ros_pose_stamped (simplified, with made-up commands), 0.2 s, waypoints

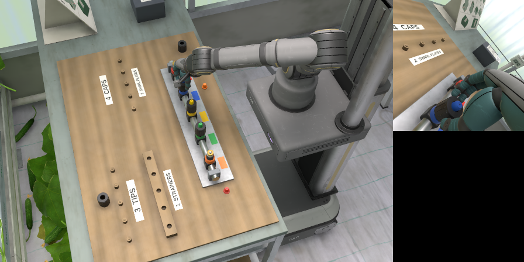R 392 -100 100, 1 -1 -100, 15 -99 1, 35, tips 12 15 104, 21 62 105, 6 62 105. Base. Camera 626 767 1135, -17 -54 -82, -95 30 0
pose: {position: {x: 0.3925, y: -0.1002, z: 0.1002}, orientation: {x: 0.997, y: 0.076, z: 0.007, w: 0.004}}
gripper: {position: 0.0345}
thumb: {thumb_x: 0.0119, thumb_y: 0.0152, thumb_z: 0.1039}
index: {index_x: 0.0207, index_y: 0.0624, index_z: 0.1048}
middle: {middle_x: 0.0056, middle_y: 0.0622, middle_z: 0.1051}
base: {forward: 0.0000, left: 0.0000, turn_left: 0.000}

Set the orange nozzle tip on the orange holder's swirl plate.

pose: {position: {x: 0.3930, y: -0.0998, z: 0.1092}, orientation: {x: 0.931, y: 0.364, z: 0.010, w: 0.008}}
gripper: {position: 0.0344}
thumb: {thumb_x: 0.0122, thumb_y: 0.0154, thumb_z: 0.1039}
index: {index_x: 0.0207, index_y: 0.0625, index_z: 0.1047}
middle: {middle_x: 0.0055, middle_y: 0.0631, middle_z: 0.1051}
base: {forward: 0.0001, left: 0.0000, turn_left: 0.000}
